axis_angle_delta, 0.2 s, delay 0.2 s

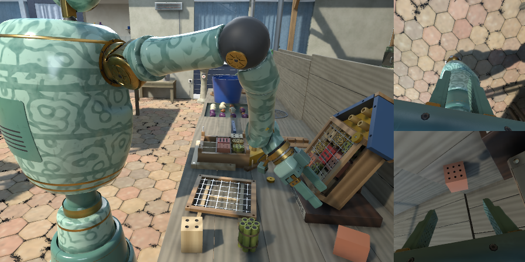R 209 -702 140, 1 -77 -64, 100 2 0, 76. L 343 330 161, 0 -1 -100, 54 -84 1, 29. Base. Camera -442 -749 514, 79 50 -34, 54 -84 1

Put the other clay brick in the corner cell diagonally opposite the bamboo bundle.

right position: 0.0 -1.6 -2.1; rotation: 0.01 0.44 -0.90 0.1
left position: 0.0 0.0 0.0
